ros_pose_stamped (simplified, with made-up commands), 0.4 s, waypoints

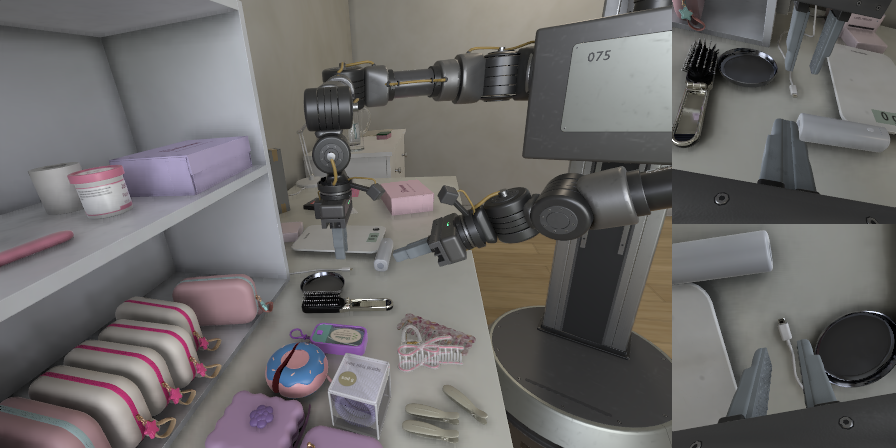R 530 -413 51, 0 -1 -100, 85 52 0, 25. L 497 -289 56, 34 -84 -42, -93 -38 0, 0. Camera 995 17 368, -67 -64 -38, -65 75 -10
right_pose: {position: {x: 0.5305, y: -0.4131, z: 0.0507}, orientation: {x: 0.490, y: 0.872, z: -0.003, w: 0.001}}
right_gripper: {position: 0.0248}
left_pose: {position: {x: 0.4966, y: -0.2887, z: 0.0563}, orientation: {x: 0.700, y: -0.471, z: 0.445, w: 0.300}}
left_gripper: {position: 0.0000}

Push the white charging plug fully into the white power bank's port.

right_pose: {position: {x: 0.5320, y: -0.4119, z: 0.0500}, orientation: {x: 0.490, y: 0.872, z: -0.002, w: 0.001}}
left_pose: {position: {x: 0.4965, y: -0.2888, z: 0.0563}, orientation: {x: 0.700, y: -0.471, z: 0.445, w: 0.300}}
